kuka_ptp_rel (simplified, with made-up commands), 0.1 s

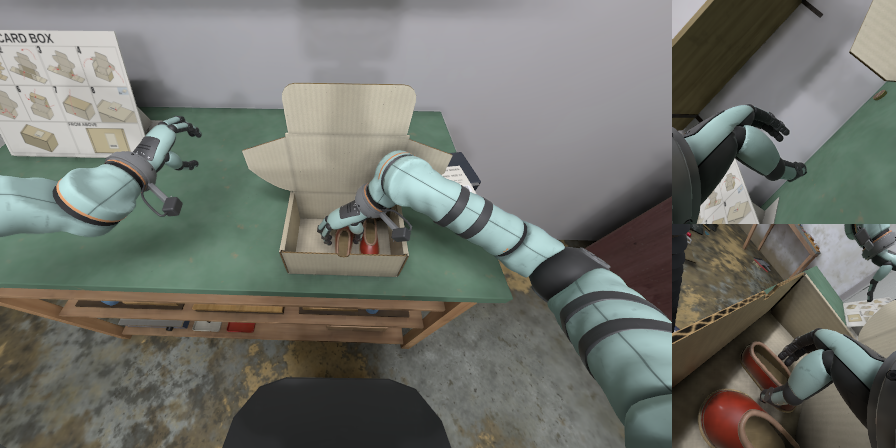R joints 59 35 -45 104 100 -86 2, 452 -6 843, 0 0 -100, 2 100 0, 46, tips 12 8 105, 18 66 105, 3 67 105. L joints 107 93 -119 126 -12 -52 143, 571 289 991, 70 -13 -71, -69 13 -71, 44, tips 12 -11 104, 18 -67 105, 4 -67 105. Torso joints 193. Base. Head 1 44. Camera 172 2 1301, 58 1 -82, 1 -100 0

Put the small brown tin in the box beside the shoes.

R: GRIP(44.0)
L: GRIP(44.1)
